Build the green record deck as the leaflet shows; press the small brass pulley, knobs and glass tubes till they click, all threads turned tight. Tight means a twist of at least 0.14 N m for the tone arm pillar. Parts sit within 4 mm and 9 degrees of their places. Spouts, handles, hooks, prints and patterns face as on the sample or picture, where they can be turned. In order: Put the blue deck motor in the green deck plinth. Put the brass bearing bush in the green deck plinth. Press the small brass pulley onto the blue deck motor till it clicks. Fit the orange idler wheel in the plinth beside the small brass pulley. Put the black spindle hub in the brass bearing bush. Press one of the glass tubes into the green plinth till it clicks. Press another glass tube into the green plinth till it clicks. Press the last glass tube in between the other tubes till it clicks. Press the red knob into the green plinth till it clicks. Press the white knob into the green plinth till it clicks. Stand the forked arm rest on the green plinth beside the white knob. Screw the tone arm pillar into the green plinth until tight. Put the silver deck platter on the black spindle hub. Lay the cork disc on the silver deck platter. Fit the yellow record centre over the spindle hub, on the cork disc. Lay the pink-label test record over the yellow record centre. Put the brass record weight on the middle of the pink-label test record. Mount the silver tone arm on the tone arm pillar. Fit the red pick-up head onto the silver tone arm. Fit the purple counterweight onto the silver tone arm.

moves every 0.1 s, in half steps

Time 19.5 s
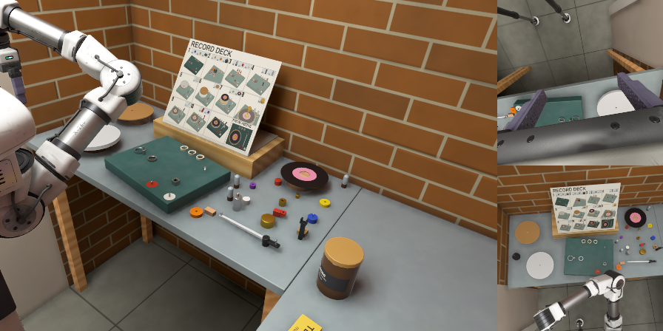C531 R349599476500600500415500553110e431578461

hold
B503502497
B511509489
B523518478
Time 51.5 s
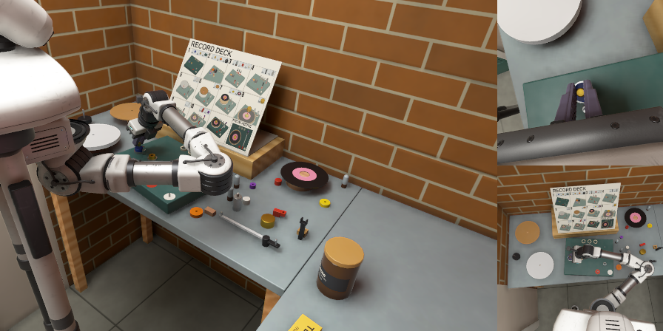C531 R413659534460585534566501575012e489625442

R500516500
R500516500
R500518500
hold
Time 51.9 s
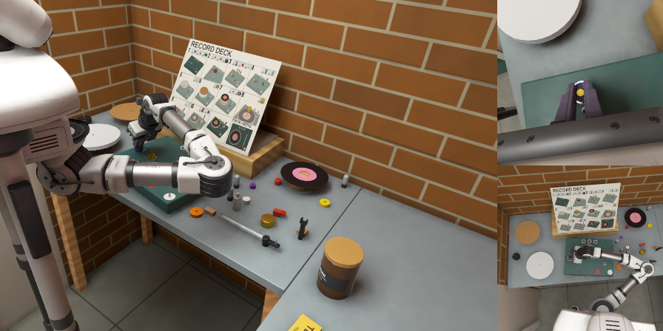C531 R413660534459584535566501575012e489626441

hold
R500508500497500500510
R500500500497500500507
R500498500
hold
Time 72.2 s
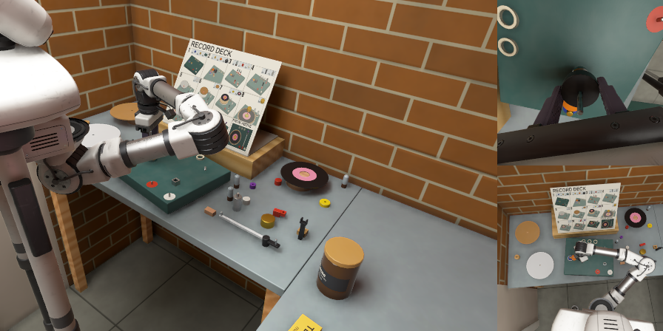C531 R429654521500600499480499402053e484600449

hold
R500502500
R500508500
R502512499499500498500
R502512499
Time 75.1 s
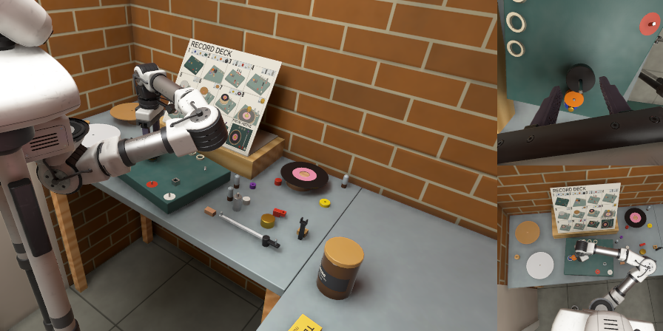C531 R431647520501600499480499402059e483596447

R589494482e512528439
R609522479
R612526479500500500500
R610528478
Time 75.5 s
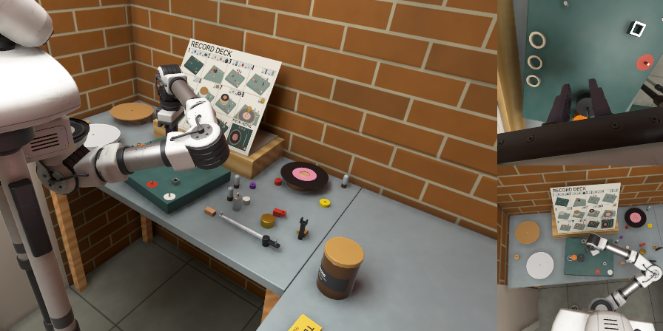C531 R450648516500600499480499402028e485603434

R610528478
R610528478
R612526479e502536458
R612526479
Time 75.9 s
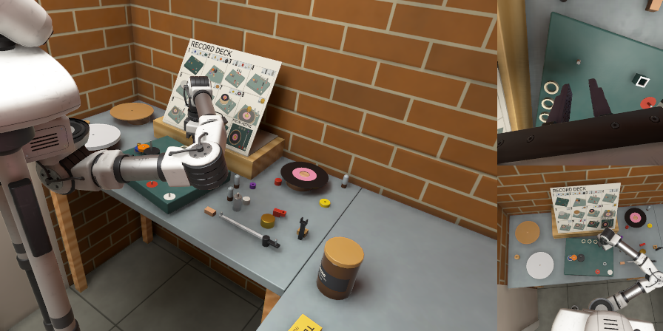C531 R473654512500600499480499402028e485610423

R609528479
R609526479
R605524480
R587520484
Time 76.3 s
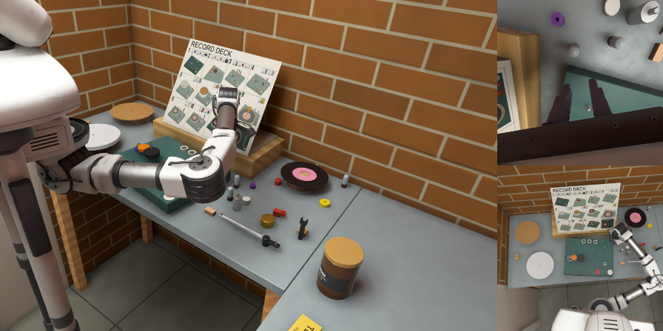C531 R495659507499600500480499402028e485614419

R565518488
R536508494
R513502497
hold
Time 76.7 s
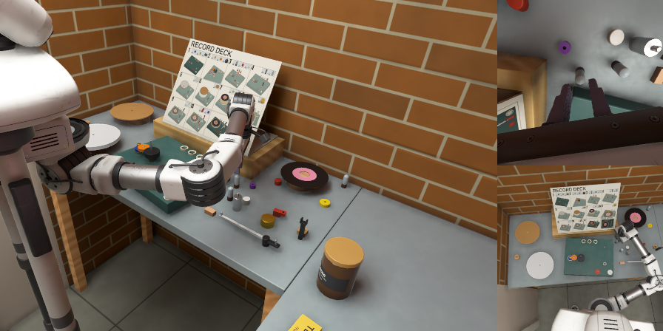C531 R504661506500600500480500402028e485616418

hold
R498520501
R498540501
R500548500501500502500
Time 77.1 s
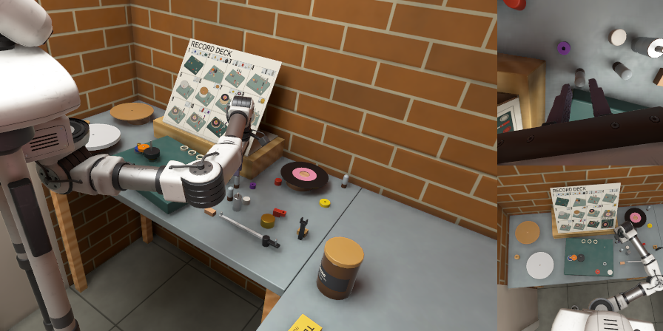C531 R504665506500600500480500402028e485617418

R501540502
R500534500
R498530501
R500520500
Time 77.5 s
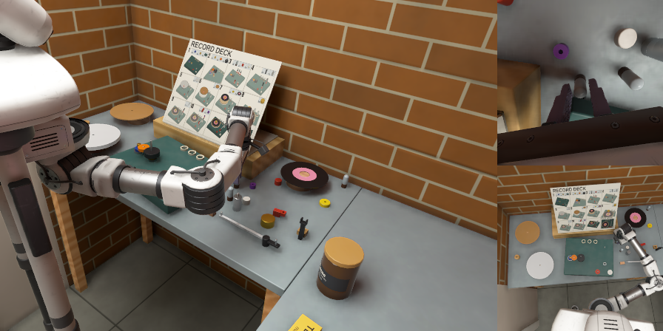C531 R504672506499600500480500402028e485621417

R500508500
hold
R500498500500500500472
hold
hold
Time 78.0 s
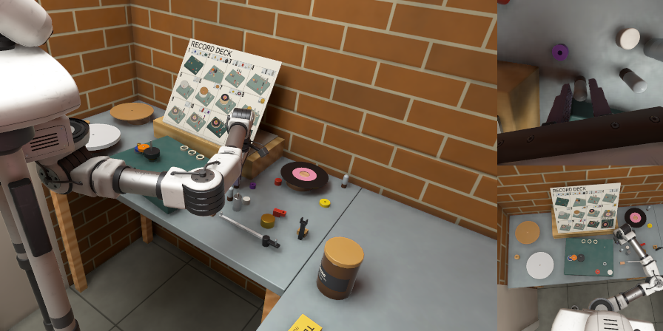C531 R504673506499600500480500402028e485622417

hold
hold
hold
hold
hold
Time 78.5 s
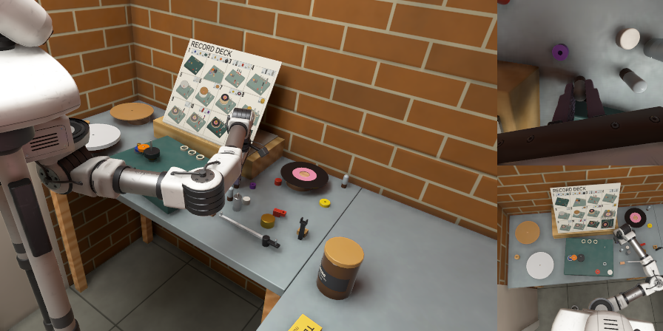C531 R504673506499600500480500402017e485622417

R498478501
R495452504
R486424511e500468513
R471416521
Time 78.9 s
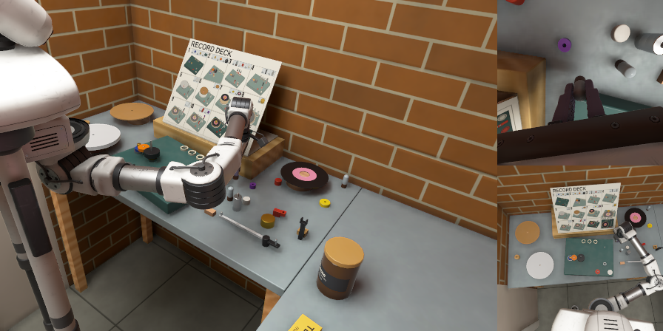C531 R502662507500600501480500402017e485618418

R448428537
R429450552
R417474562
R413490565
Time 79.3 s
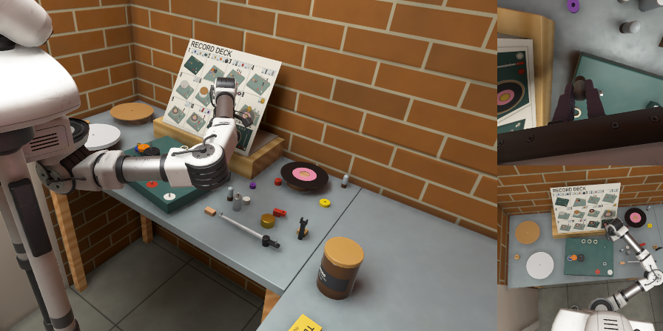C531 R487653518500600500480500402017e486611427

R412498563
R412500563
R411500564
R411502564e496494578
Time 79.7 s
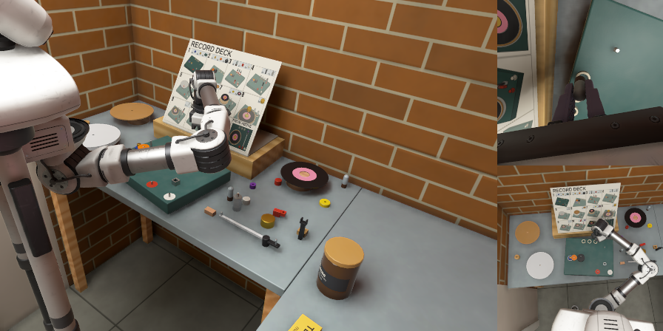C531 R470653531500600500480500402017e486608441

R412500563e493496580
R418502561e490498577
R435510547
R458518531
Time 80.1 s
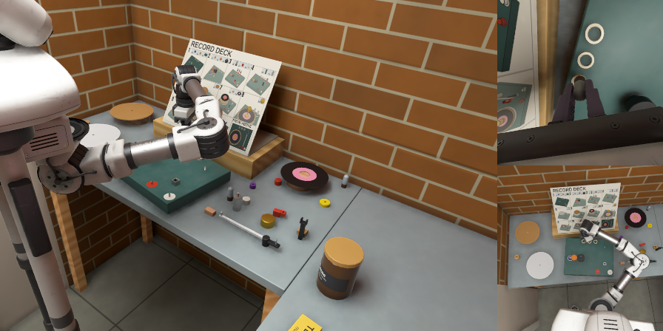C531 R455655542500600500480500402017e485607456

R480514514
hold
R500500500
hold
hold
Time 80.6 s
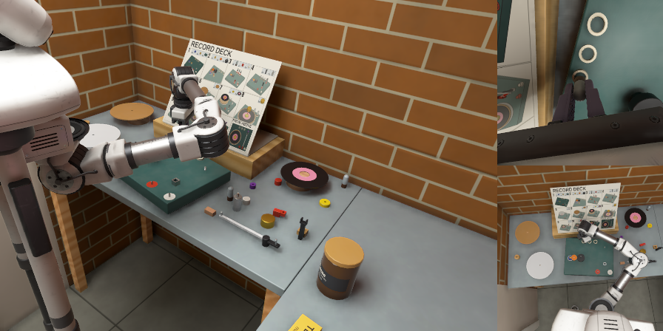C531 R453656543499600500480500402017e484608458

R500508500
R500516500
R502520499498500501500
R502518499
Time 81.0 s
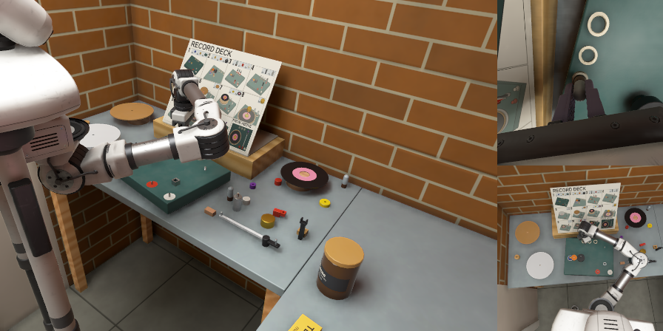C531 R453659543499600499480499402017e485609458

R500516500
R498516501
R500516500
R500518500
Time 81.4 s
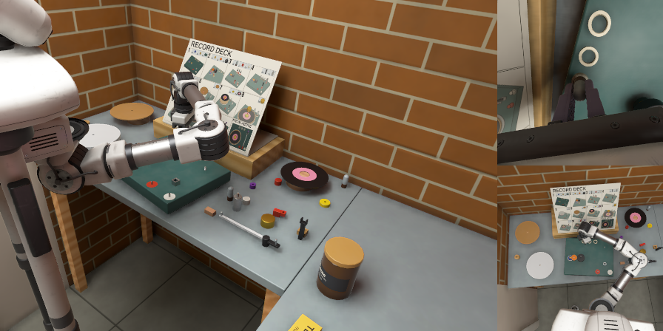C531 R453660543499600500480500402017e485610458

hold
R500518500
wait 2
R500508500498500501510
R500500500498500501506
R500498500
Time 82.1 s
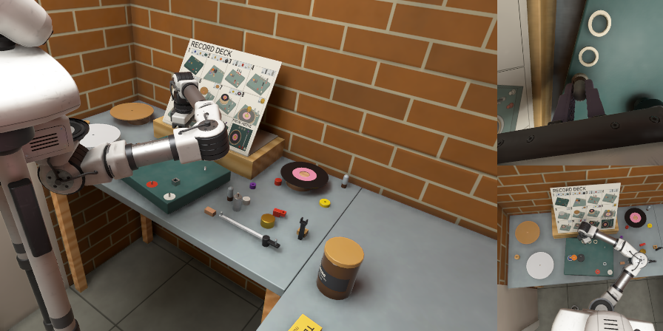C531 R453661543499600500480500402017e485610458

hold
hold
R500498500
R500500500500500500500
hold
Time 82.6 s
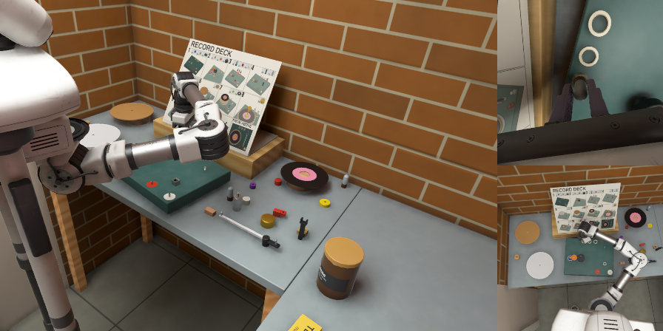C531 R453660543499600500480499402023e485610458

hold
R500472500
R498448501500498500505
R492440509503486495500
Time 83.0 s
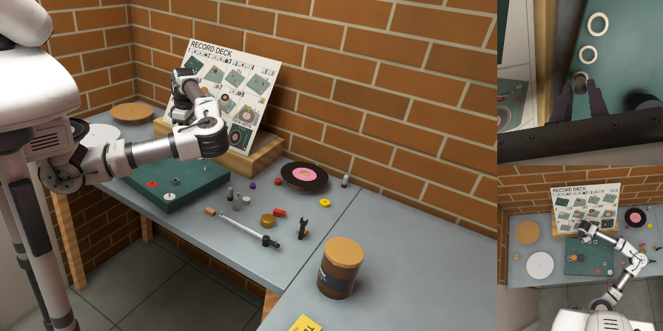C531 R453655543499600500480500402023e484607458

R487456518506474488500
R482476525507466487500
R482490525507466487500
R485498520507470487500
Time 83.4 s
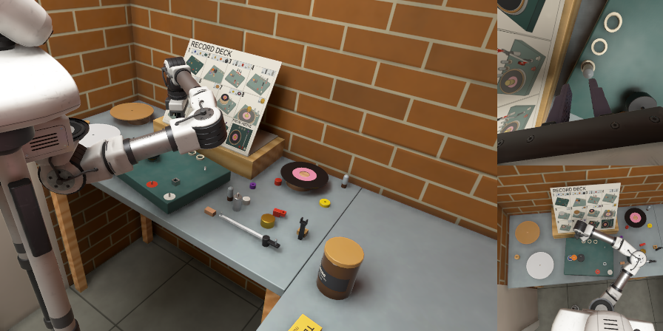C531 R450649548507600505501505400028e482603462

R489500514505478491500
R493500508503488495500
hold
hold
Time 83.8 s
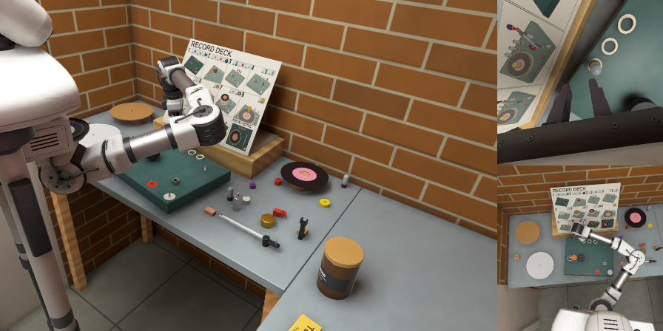C531 R448649549511599508512507401028e482602464

R500500500500500500500
B500500499
B502497493
B505491480
B508483465
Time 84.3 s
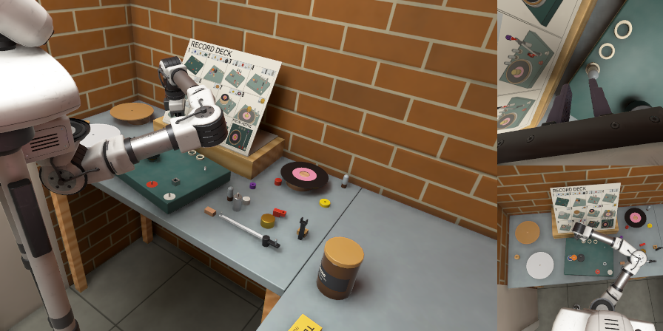C531 R453649547512599508510507401028e484602460

B511477451
B513472440
B515468432
B516465426
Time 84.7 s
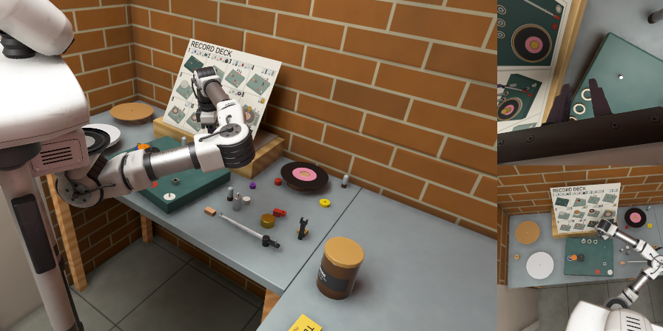C531 R486649525513599506494507400028e503602434

B516464424
R500500500 B516465425
B515467429
B514470436
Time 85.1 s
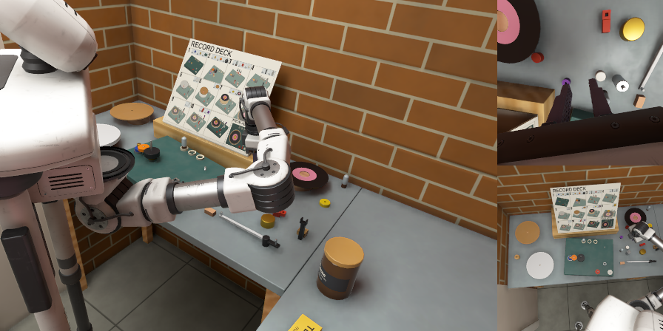C531 R524649487513599503473507404028e521602395

B511475446
B509481458
B506488472
B503494487
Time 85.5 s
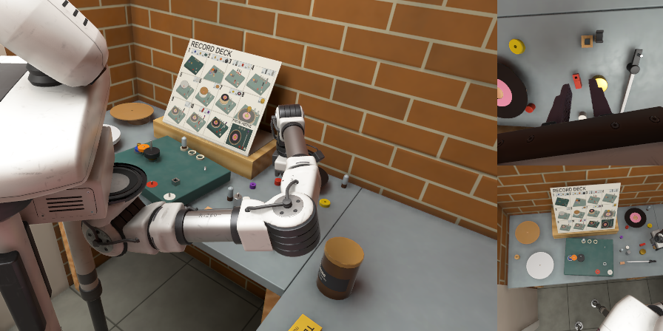C531 R542649461514599502461507408028e528602370

hold
hold
hold
hold
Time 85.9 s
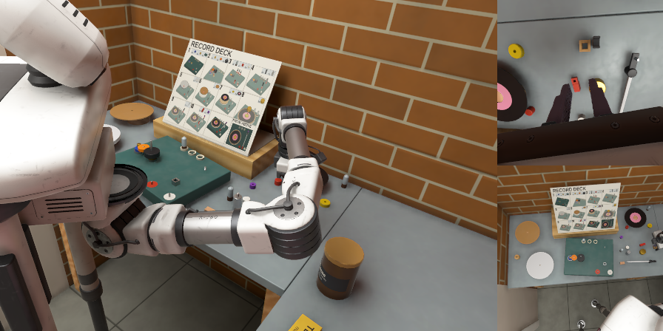C531 R543649460514599502461507408028e528602370

hold
hold
hold
R515504516500492497500
R534508532499484493500
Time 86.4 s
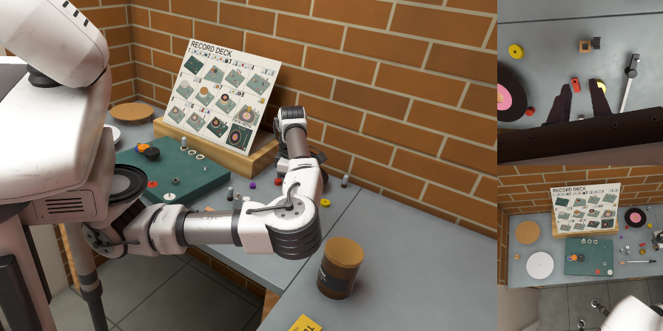C531 R544649461515599502462507408028e529602370

R551512551498476488500
R563514562499470486500
R571514569500468484500
R573514572501466482500
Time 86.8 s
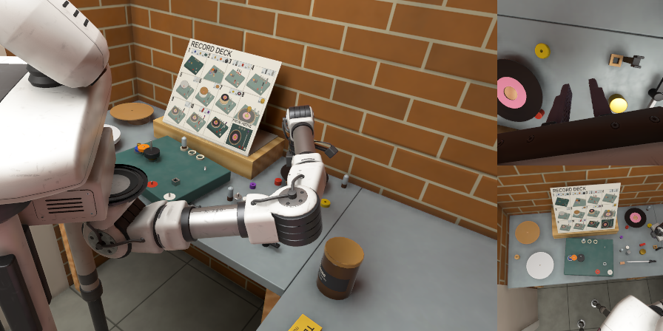C531 R556652473522597505481509402028e531604381

R573514572501466482500
R572514573501466482500
R572514573499466483500
R572514573499466483500
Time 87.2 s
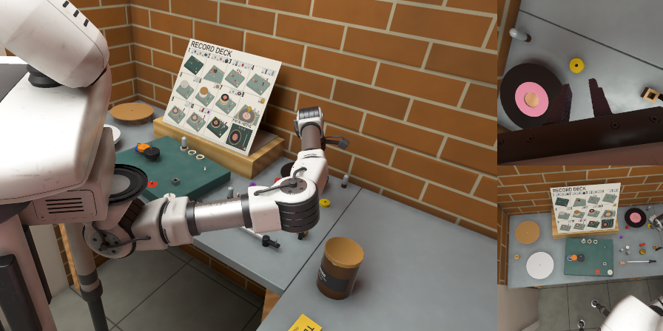C531 R571655487532594511506509401028e532607393

R572514573501466482500
R572516573502466483500
R572514573502466483500
R571514571499466483500
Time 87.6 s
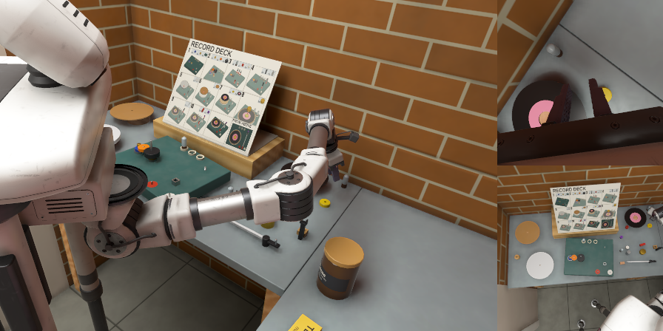C531 R585658502538590519530507405028e532611406

R571514571501466482500
R567512570501466482500
R557512557501472486500
R542508543500480490500
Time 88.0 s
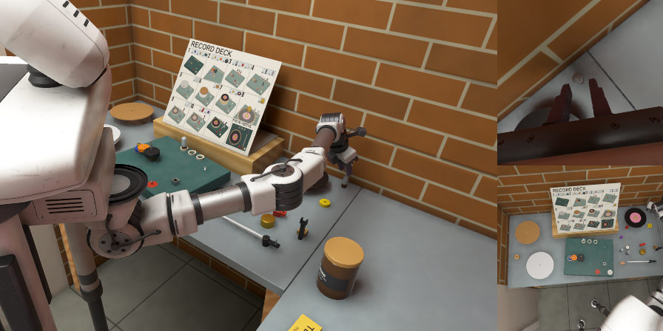C531 R598660515543586528551502414028e529616420

R523504522501490494500
R508500509
hold
hold
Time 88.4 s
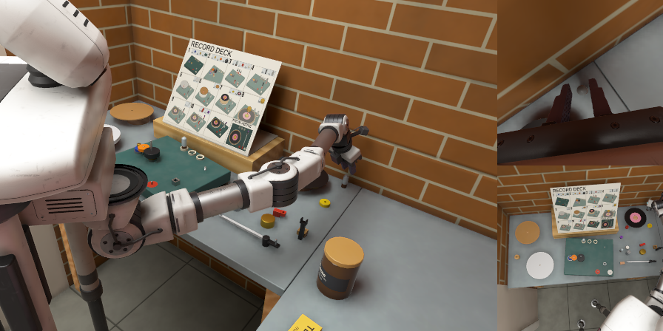C531 R601661518543585530555501417028e528618424

R500518503
R501536504
R501544504500498500500
R501538502
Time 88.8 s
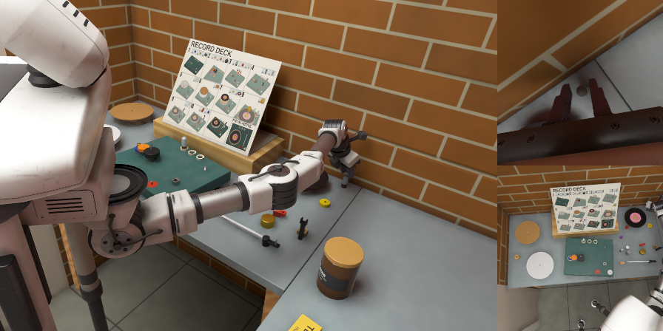C531 R601667519543585530555501417028e528621425

R500532500
R499530498
R499520498
R500508500
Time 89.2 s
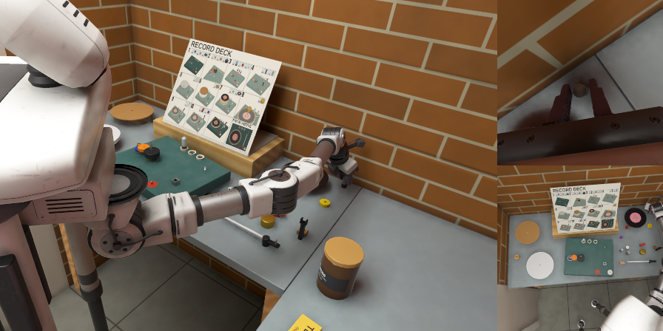C531 R601672519543585530556501417028e528623424

hold
R500498500500500500472
hold
R500500500
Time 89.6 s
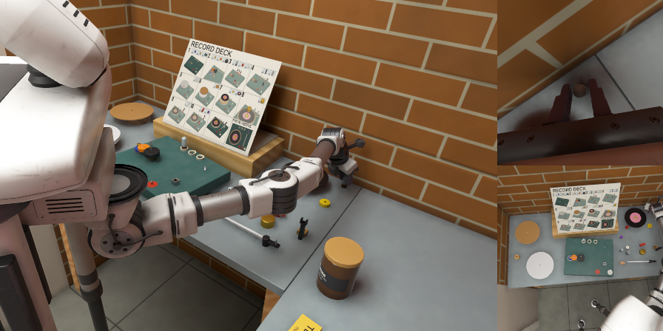C531 R601672519543585530556501417021e528623424

hold
hold
hold
R500474500
R500444500
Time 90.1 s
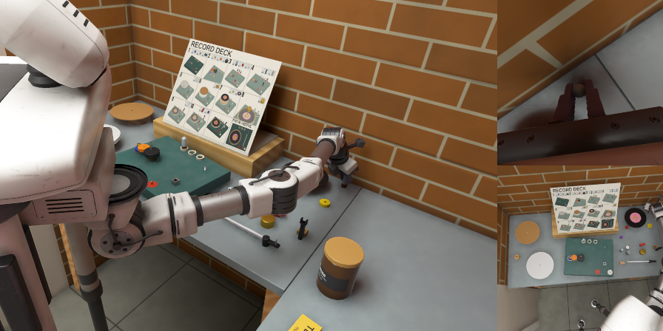C531 R601671519543585530556501417017e528623424

R494408499
R482396499
R455400495
R427420492
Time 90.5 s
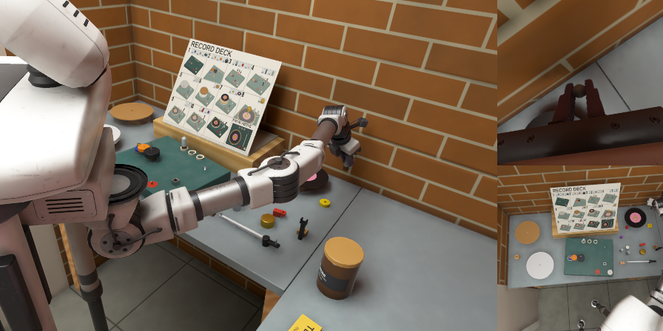C531 R597652519543585530556501417017e528613422

R403452488
R387478488
R381496486
R379500487
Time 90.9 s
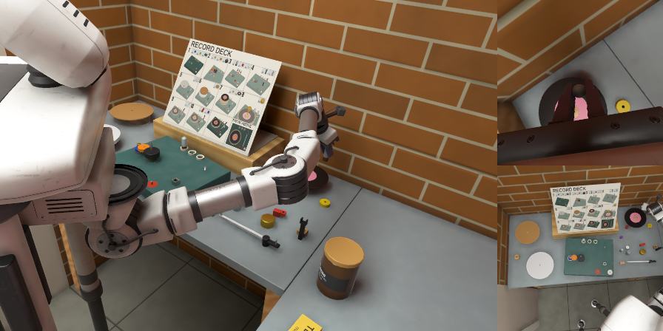C531 R576645516544585530556501417017e530605411

R379502487
R379504487e501486479
R379502490
R380502494
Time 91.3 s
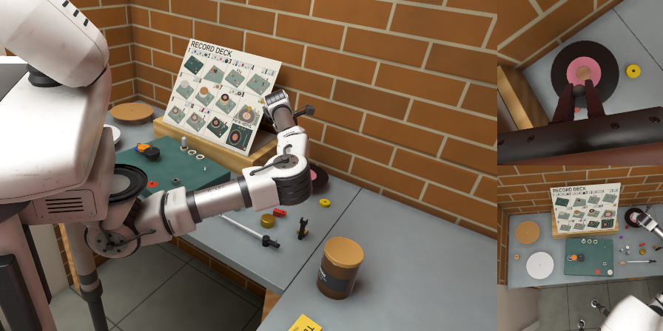C531 R551645514544585530556501417017e530601406

R379502500
R379502506
R379502510
R379502516
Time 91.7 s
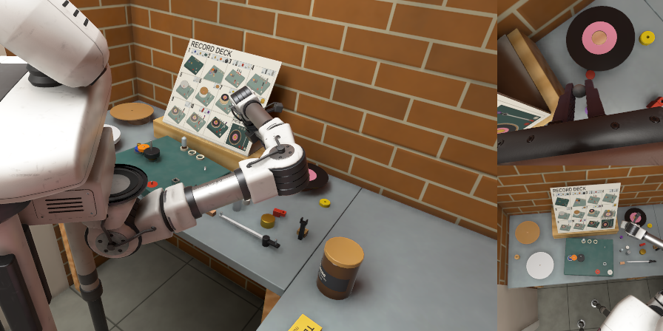C531 R527645515544585530556500417017e527597410

R380502520
R381500524e483516568
R383502527e479524576
R384502532e467512583
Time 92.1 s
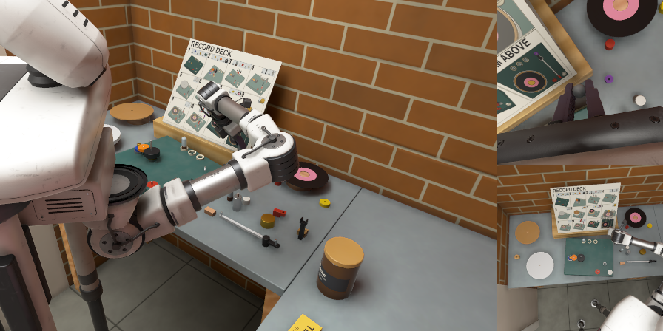C531 R503646519544585530556500417017e523599424

R385500536
R385502536
R391516534
R400530529
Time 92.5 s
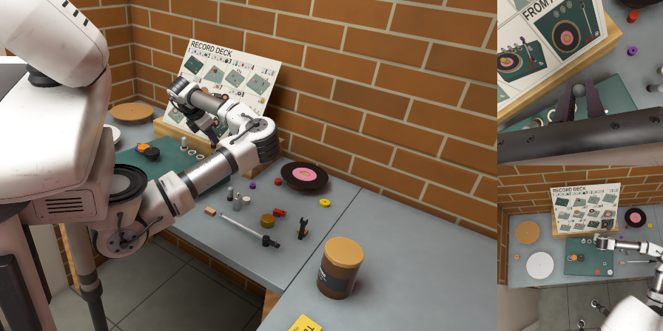C531 R480647527544585529556500417017e514598441

R434544520
R468552511
R493538503
hold
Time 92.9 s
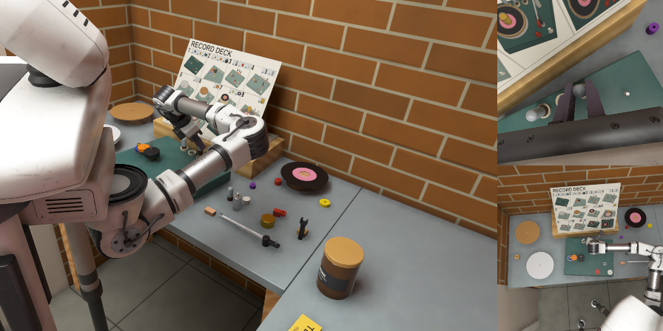C531 R471656529544585529555500417017e509601448

hold
hold
R500508500
R500516500
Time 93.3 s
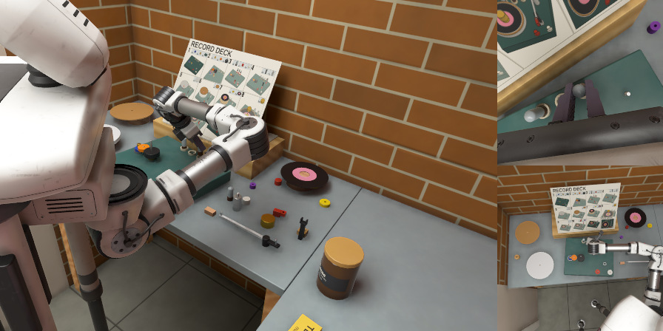C531 R471657529544585529556500417017e509602448

R499520498
R500516500
R500514500
R500514500
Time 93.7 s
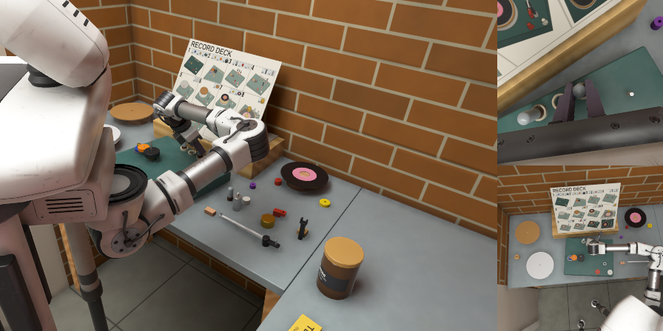C531 R471660529544585530556500417017e510603448

R500516500
R500520500497500500500
hold
R500520500
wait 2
R500508500498500501510
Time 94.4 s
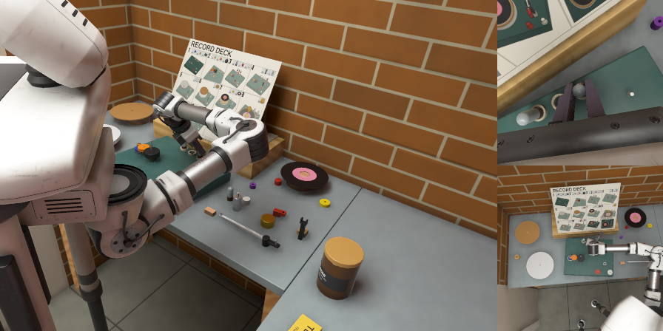C531 R471660529544585530555500417017e509604449

R500500500498500501506
R500498500
hold
hold
